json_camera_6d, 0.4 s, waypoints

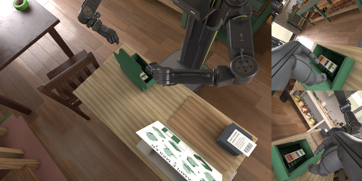R -120 -270 1041, 26 58 77, 87 21 -45, 15, tips 12 20 105, 13 58 105, 5 37 62, -8 34 55, -18 33 50. L 96 -89 983, -5 36 93, 30 89 -33, 15, tips 13 -20 104, 13 -59 105, 5 -37 62, -8 -34 55, -18 -33 50. Base. Camera 1071, -11 -38 -92
{"right": {"position": [-0.120, -0.270, 1.041], "rotation": [0.422, -0.788, 0.449, 0.868, 0.207, -0.452], "gripper": 0.015, "thumb": [0.012, 0.020, 0.105], "index": [0.013, 0.058, 0.105], "middle": [0.005, 0.037, 0.062], "ring": [-0.008, 0.034, 0.055], "little": [-0.018, 0.033, 0.050]}, "left": {"position": [0.096, -0.089, 0.983], "rotation": [0.953, -0.263, 0.149, 0.299, 0.894, -0.334], "gripper": 0.015, "thumb": [0.013, -0.020, 0.104], "index": [0.013, -0.059, 0.105], "middle": [0.005, -0.037, 0.062], "ring": [-0.008, -0.034, 0.055], "little": [-0.018, -0.033, 0.050]}, "base": [0.000, 0.000, 0.000]}

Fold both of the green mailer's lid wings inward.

{"right": {"position": [-0.125, -0.248, 1.047], "rotation": [0.218, -0.757, 0.616, 0.966, 0.076, -0.248], "gripper": 0.014, "thumb": [0.012, 0.020, 0.104], "index": [0.012, 0.059, 0.105], "middle": [0.005, 0.037, 0.062], "ring": [-0.009, 0.034, 0.055], "little": [-0.018, 0.033, 0.050]}, "left": {"position": [0.052, -0.062, 0.949], "rotation": [0.980, 0.052, 0.190, 0.008, 0.954, -0.299], "gripper": 0.015, "thumb": [0.013, -0.020, 0.105], "index": [0.013, -0.059, 0.105], "middle": [0.005, -0.037, 0.062], "ring": [-0.008, -0.034, 0.055], "little": [-0.017, -0.033, 0.050]}, "base": [0.000, 0.000, 0.000]}
